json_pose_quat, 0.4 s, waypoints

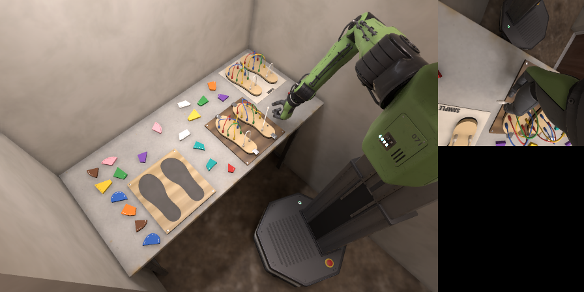R 78 -511 70, 34 -74 -57, 5 62 -78, 9, tips 15 30 124, 15 63 125, 6 44 74, -10 40 66. Base. Camera 586 154 1105, -16 -46 -87, -95 32 1
{"arm": {"position": [0.078, -0.511, 0.070], "rotation": [0.167, -0.055, 0.886, -0.430], "gripper": 0.009, "thumb": [0.015, 0.030, 0.124], "index": [0.015, 0.063, 0.125], "middle": [0.006, 0.044, 0.074], "ring": [-0.010, 0.040, 0.066]}, "base": [0.000, 0.000, 0.000]}

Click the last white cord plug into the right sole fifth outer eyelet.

{"arm": {"position": [0.080, -0.513, 0.067], "rotation": [0.172, -0.059, 0.883, -0.433], "gripper": 0.004, "thumb": [0.015, 0.035, 0.123], "index": [0.016, 0.058, 0.124]}}
